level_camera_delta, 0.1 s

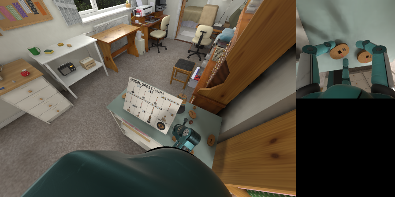R 225 725 208, 21 98 -1, 45 -10 -89, 62, tips 0 -40 152, 34 20 152, -34 20 152. Base. Head 32 52. Camera 1532, 0 79 61, 100 0 0

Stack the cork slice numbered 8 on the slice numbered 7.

R501507500500500500501t500500500i500500500m500500500 E499500
